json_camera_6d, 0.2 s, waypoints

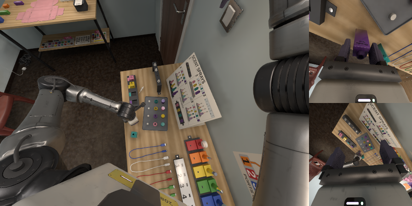R 153 -317 294, 0 13 99, 91 41 -5, 94. L -141 107 685, 0 36 93, 54 78 -31, 50. Base. Head 24 69. Camera 751, 0 -36 -93
{"right": {"position": [0.153, -0.317, 0.294], "rotation": [0.415, -0.903, 0.115, 0.910, 0.412, -0.052], "gripper": 0.094}, "left": {"position": [-0.141, 0.107, 0.685], "rotation": [0.842, -0.504, 0.192, 0.539, 0.784, -0.307], "gripper": 0.050}, "base": [0.000, 0.000, 0.000], "head": [0.415, 1.201]}

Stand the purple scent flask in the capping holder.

{"right": {"position": [0.154, -0.317, 0.294], "rotation": [0.415, -0.902, 0.115, 0.910, 0.412, -0.052], "gripper": 0.094}, "left": {"position": [-0.141, 0.107, 0.685], "rotation": [0.842, -0.504, 0.192, 0.539, 0.785, -0.307], "gripper": 0.010}, "base": [0.000, 0.000, 0.000], "head": [0.415, 1.201]}
